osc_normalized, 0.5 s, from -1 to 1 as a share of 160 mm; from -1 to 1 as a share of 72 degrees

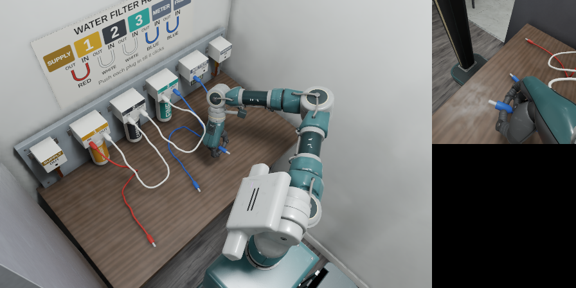R 411 -298 879, -27 -28 -92, -19 95 -23, 1, tips 18 35 106, 19 57 107, 7 44 63, -10 41 57, -21 41 52. Base. Camera 29 258 1916, 34 -45 -83, -71 -70 9

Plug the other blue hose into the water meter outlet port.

[0.142, -0.476, 0.410, -0.173, -0.068, 0.392, 1.00, 0.000, 0.000, 0.000, 0.000, 0.000, 0.000, 0.000, 0.000, 0.000, 0.000, 0.000, 0.000, 0.000, 0.000, 0.000, 0.000, 0.000, 0.000]
